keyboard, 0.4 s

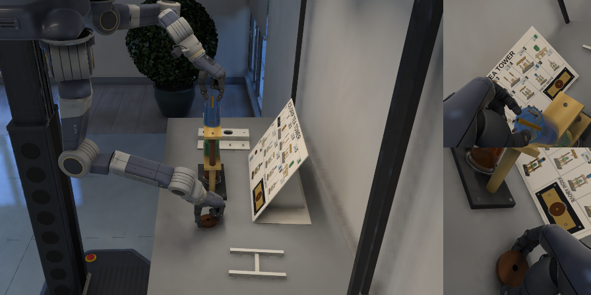R -28 921 1122, 0 100 0, 73 1 68, 50, tips 15 15 124, 24 80 125, 6 80 125, -10 40 63, -21 39 56. L -19 593 1358, 1 100 -1, -96 1 29, 14, tips 16 -26 124, 16 -67 125, 6 -44 67, -10 -41 59, -22 -41 54. Base. Camera 939, 1 50 87, 100 -2 0

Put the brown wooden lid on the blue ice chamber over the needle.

R> r15 x15 thumb -1 -9 3 index 0 4 1 middle 0 4 1 ring 0 0 -2 little 0 0 -3 L> r1 z3 thumb -1 0 0 middle 0 0 3 ring 0 0 3 little 0 0 2
